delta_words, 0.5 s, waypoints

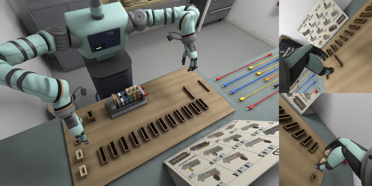R -215 520 183, 0 100 1, 46 1 -89, 35, tips 13 7 104, 12 72 105, 6 36 62. L 236 480 518, 0 100 0, -45 -1 89, 35, tips 12 -16 104, 18 -63 106, 4 -64 106. Camera 646, 0 81 59, 100 1 0

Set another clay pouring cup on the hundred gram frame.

R left 39 down 55 near 53 tipaway 0 open 1t500500500i500500500m500500500 L right 0 open 1t500500500i500500500m500500500
